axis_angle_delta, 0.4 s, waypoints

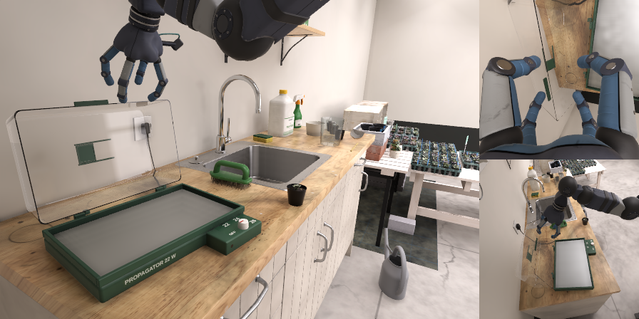R 643 117 337, 48 9 -87, -73 59 -34, 81, tips 0 -49 146, 49 0 146, 0 48 147, -49 0 147. Base. Camera -109 329 388, 78 -55 -29, -57 -82 3

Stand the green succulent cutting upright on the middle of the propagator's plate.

position: -4.9 -13.4 -3.1; rotation: -0.03 0.58 -0.81 15.0; gripper: 8.2; thumb: 0.0 0.0 0.0; index: 0.0 0.0 0.0; middle: 0.0 0.0 0.0; ring: 0.0 0.0 0.0
base: 0.0 0.0 0.0
